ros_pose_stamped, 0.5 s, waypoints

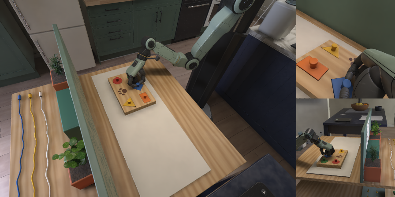R 548 -292 48, 7 23 -97, 94 -35 -1, 9, tips 22 36 129, 24 74 131, 8 54 78, -13 51 69. Base. Camera 1073 103 748, -54 -32 -78, -57 82 6
pose: {position: {x: 0.5476, y: -0.2915, z: 0.0477}, orientation: {x: -0.816, y: -0.566, z: -0.095, w: 0.075}}
gripper: {position: 0.0090}
thumb: {thumb_x: 0.0221, thumb_y: 0.0356, thumb_z: 0.1285}
index: {index_x: 0.0240, index_y: 0.0737, index_z: 0.1308}
middle: {middle_x: 0.0079, middle_y: 0.0536, middle_z: 0.0779}
ring: {ring_x: -0.0133, ring_y: 0.0506, ring_z: 0.0693}
base: {forward: 0.0000, left: 0.0000, turn_left: 0.000}

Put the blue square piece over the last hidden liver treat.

pose: {position: {x: 0.5451, y: -0.2896, z: 0.0712}, orientation: {x: -0.816, y: -0.566, z: -0.095, w: 0.075}}
gripper: {position: 0.0237}
thumb: {thumb_x: 0.0221, thumb_y: 0.0249, thumb_z: 0.1286}
index: {index_x: 0.0229, index_y: 0.0860, index_z: 0.1304}
middle: {middle_x: 0.0079, middle_y: 0.0531, middle_z: 0.0845}
ring: {ring_x: -0.0133, ring_y: 0.0496, ring_z: 0.0753}
